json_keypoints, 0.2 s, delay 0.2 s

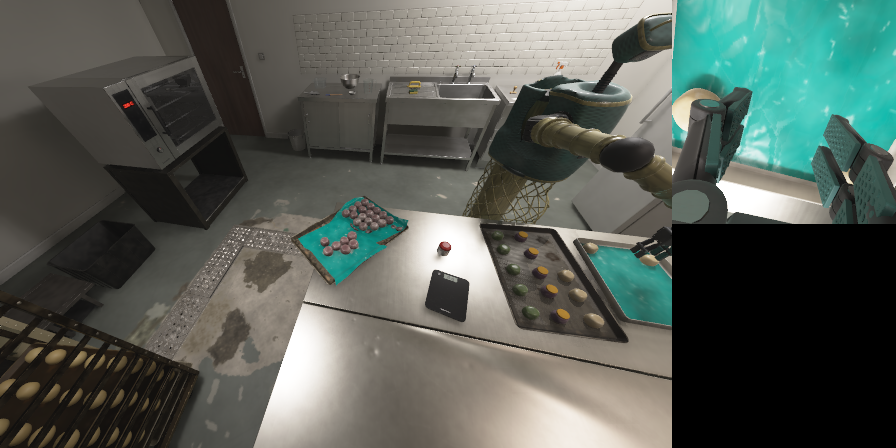R 696 5 908, 0 0 -100, -36 -93 0, 64. Base. Camera 1096 -1448 1826, -68 6 -73, 14 99 -5
{"arm": {"points": [696.5, 5.2, 1028.1, 711.5, 44.5, 908.1, 681.4, -34.3, 908.1]}, "base": [0.0, 0.0, 0.000]}

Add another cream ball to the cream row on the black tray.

{"arm": {"points": [694.7, 96.4, 1020.3, 710.0, 136.2, 900.5, 679.9, 57.4, 900.1]}}
